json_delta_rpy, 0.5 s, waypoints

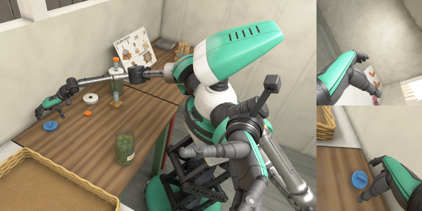R 716 -366 70, 13 -2 -99, 99 -3 13, 96, tips 15 -12 123, 24 104 125, 6 106 125, -10 40 66, -21 39 60. L 389 445 608, 99 16 3, 15 -98 12, 96, tips 15 12 123, 21 -106 124, 4 -106 125, -13 -107 122, -28 -104 102. Base. Camera 538 568 880, -32 -71 -63, -94 32 11

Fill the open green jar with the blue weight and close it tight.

{"right": {"position": {"x": 12.7, "y": -1.5, "z": -32.1}, "rotation": {"roll": 1.1, "pitch": 2.9, "yaw": 0.5}, "grip": 0.58, "thumb": {"thumb_x": -0.1, "thumb_y": 24.9, "thumb_z": 1.3}, "index": {"index_x": -0.1, "index_y": -24.8, "index_z": 0.7}, "middle": {"middle_x": -0.1, "middle_y": -23.7, "middle_z": 0.0}, "ring": {"ring_x": -0.1, "ring_y": -0.1, "ring_z": -0.4}, "little": {"little_x": 0.6, "little_y": -0.1, "little_z": -0.3}}, "base": {"forward": 0.1, "left": 0.1, "turn_left": 0.0}}
